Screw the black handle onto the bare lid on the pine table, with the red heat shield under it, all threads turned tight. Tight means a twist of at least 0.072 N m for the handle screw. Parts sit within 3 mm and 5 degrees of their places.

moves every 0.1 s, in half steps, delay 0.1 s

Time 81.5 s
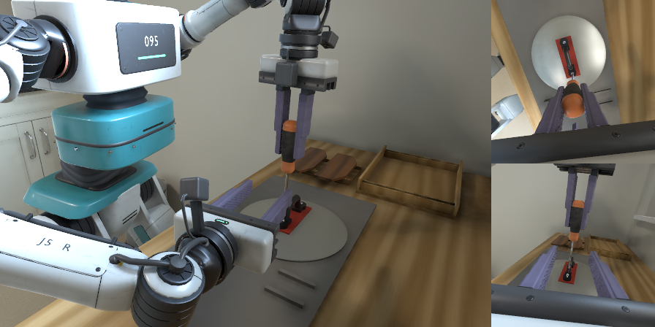C523 R511559373544504590590500456060e411532318 L523551395500600499577499436029e508472469

hold
L498504500
L498510500
L498514500
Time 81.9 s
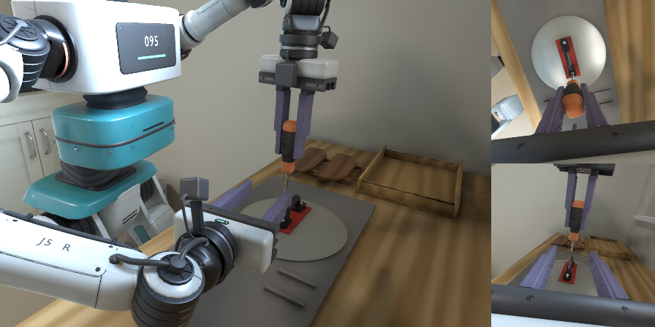C523 R511559373544504590590500456060e410532318 L522552395500600499577499436029e508473469

L500514500
L500510500
hold
L500508500500500500500
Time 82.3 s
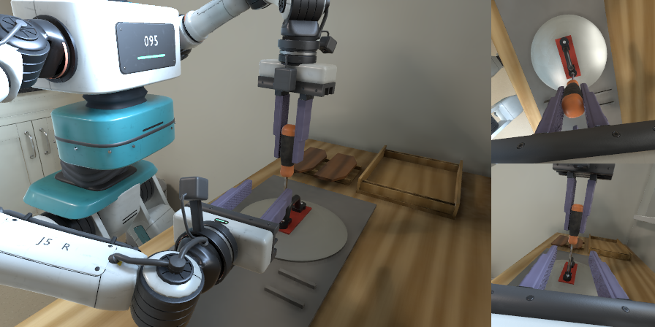C523 R511559373544504590590500456060e410532318 L522553395500600499577499436029e508473469

hold
L500508500500508500500
L502508500500550500500
L502508498500594500500e512518503
L502508500498614500500e514520505
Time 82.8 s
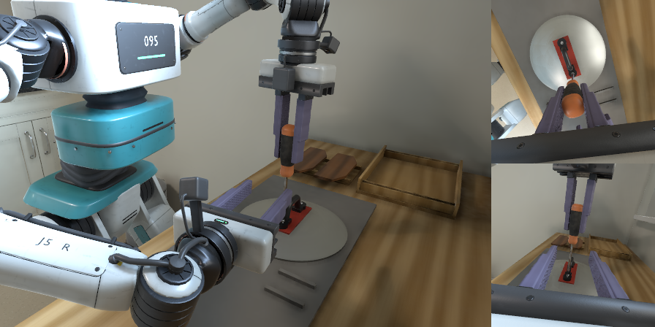C523 R511559373544504590590500456060e411532318 L522553395500600499558499418029e510475469

L500508500498618500500e514522507
L500508500500618500500e512524503
L498508500500618500500e512524499
L498508498500618500500e510524499
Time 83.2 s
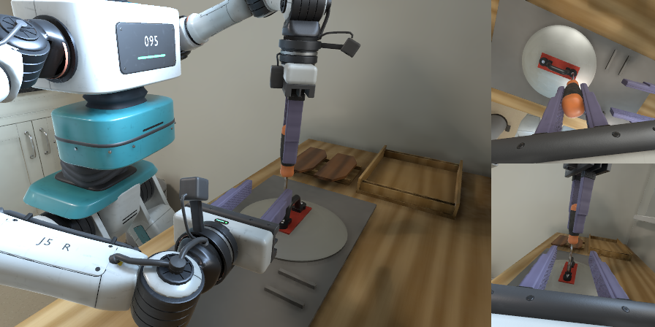C523 R511559373544504590590500456060e411532318 L522553395499600499473499404029e512479470

L498508498500618502500e508522496
L500508498500618502500e508522496
L500508498500618502500e506520498
L500510500500618502500e506520498
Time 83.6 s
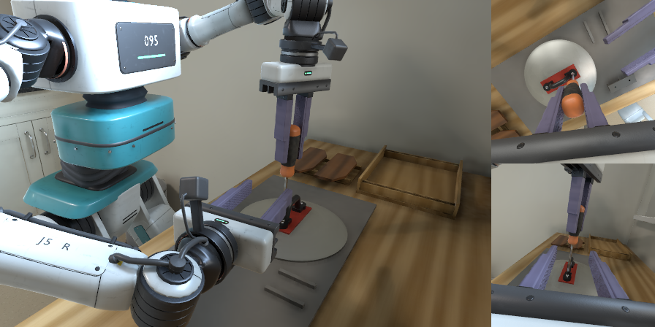C523 R511559373544504590590500456060e411532318 L522553395499600501408499460029e513483469

L500510500500618500500e506518500
L498508502500620500500e508518502
L498508502500620502500e506516502
L498508502500618502500e506514502
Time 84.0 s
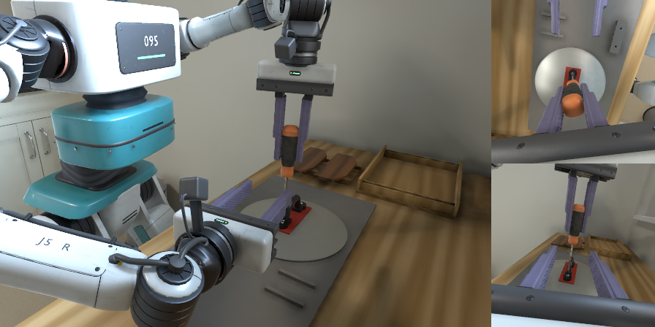C523 R511559373544504590590500456060e411532318 L522553395500600501412500547029e514486469

L498510502500618500500e508518502
L498508502502618500500e506516502
L500508502502618502500e504514502
L502508502502618502500e504514504
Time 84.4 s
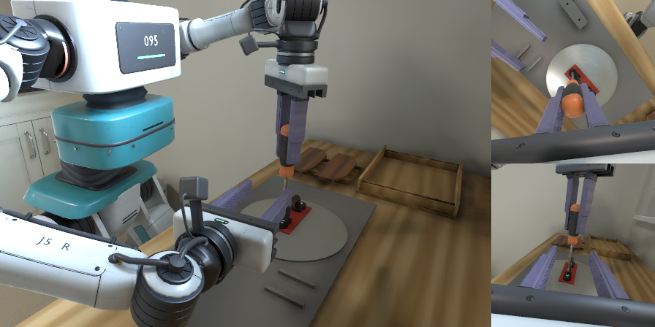C523 R511559373544504590590500456060e411532318 L522553395502600501481499598029e515488469

L500508502500618500500e506512504
L500508502500618500500e506510506
L502508502502610500500
L502502500502562500500
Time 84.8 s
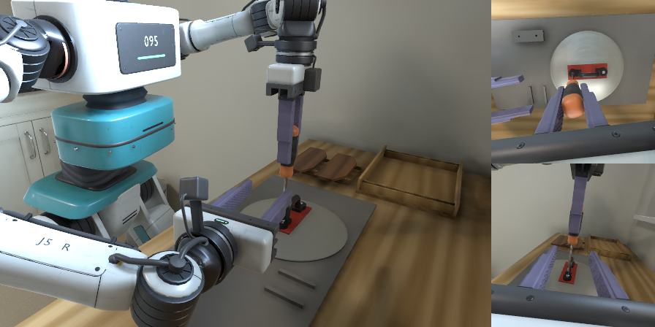C523 R511559373544504590590500456060e410532318 L522553395502600500564499577029e517490470

L502496500500502500500
L500496502500446500500
L500496502500408500500e496488496
L500498500502392500500
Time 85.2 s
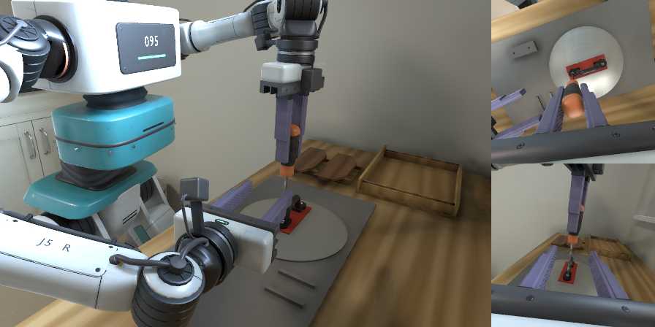C523 R511559373544504590590500456060e410532318 L522553395501600500554499584029e516490470

L500498500502388500500
L498500500500388500500e496488496
L500500500500390500500
L500500500500390500500e496490496
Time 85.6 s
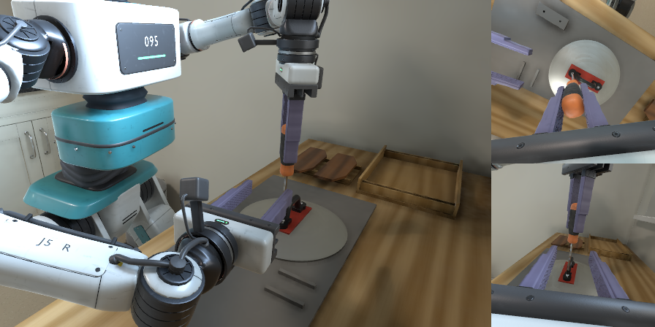C523 R511559373544504590590500456060e410532318 L522553395501600501473499596029e515488469

L500500500500388500500
L500500500500388500500e496488496
L500500500500388500500
L500500498500388500500e494486498
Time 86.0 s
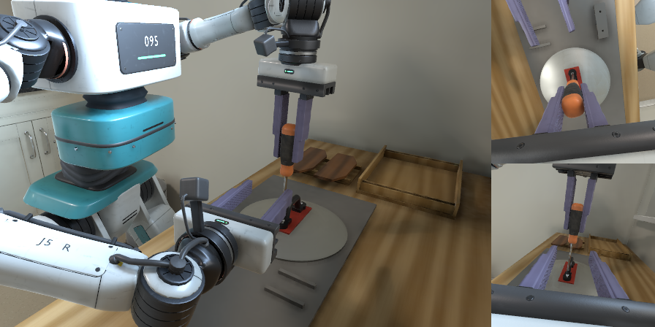C523 R511559373544504590590500456060e411532318 L522553395500600501410499543029e514485469

L500500500500388500500
L500498500500388500500e496486500
L500498500500388502500
L500500500500388502500e494484500
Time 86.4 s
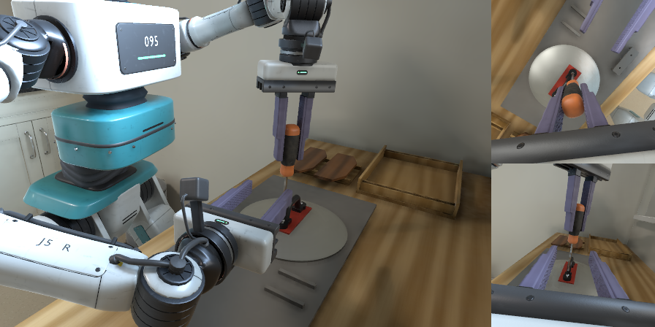C523 R511559373544504590590500456060e411532318 L522553395499600500409499460029e513482469

L500500500500388500500
L500500500500388500500
L500500500500388500500e492480500
L500500500500390500500
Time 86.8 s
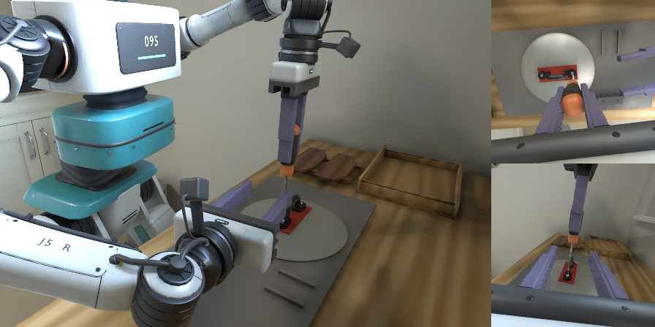C523 R511559373544504590590500456060e411532318 L522553395499600499471499404029e512479470

L500498500500390500500e488478499
L500500500500388500500
L500500500500396500500
L500506500500436500500e492486498
